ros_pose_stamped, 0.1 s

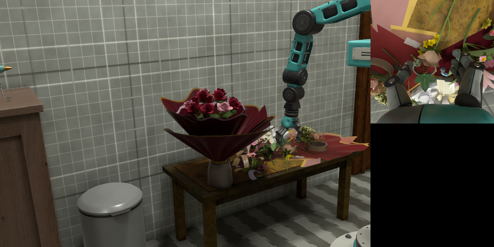R 469 114 82, 11 0 -99, 30 95 3, 73, tips 0 -45 122, 19 43 123, 0 43 123, -19 43 124. Camera -714 1235 604, 86 -43 -25, -46 -89 -6
pose: {position: {x: 0.4694, y: 0.1144, z: 0.0816}, orientation: {x: 0.153, y: 0.987, z: 0.007, w: 0.057}}
gripper: {position: 0.0731}
thumb: {thumb_x: 0.0000, thumb_y: -0.0448, thumb_z: 0.1221}
index: {index_x: 0.0193, index_y: 0.0430, index_z: 0.1235}
middle: {middle_x: 0.0000, middle_y: 0.0431, middle_z: 0.1234}
ring: {ring_x: -0.0193, ring_y: 0.0429, ring_z: 0.1237}

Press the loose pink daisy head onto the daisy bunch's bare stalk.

pose: {position: {x: 0.4682, y: 0.1140, z: 0.0736}, orientation: {x: 0.314, y: 0.946, z: 0.021, w: 0.074}}
gripper: {position: 0.0734}
thumb: {thumb_x: 0.0000, thumb_y: -0.0452, thumb_z: 0.1221}
index: {index_x: 0.0193, index_y: 0.0433, index_z: 0.1235}
middle: {middle_x: 0.0000, middle_y: 0.0435, middle_z: 0.1234}
ring: {ring_x: -0.0193, ring_y: 0.0433, ring_z: 0.1237}
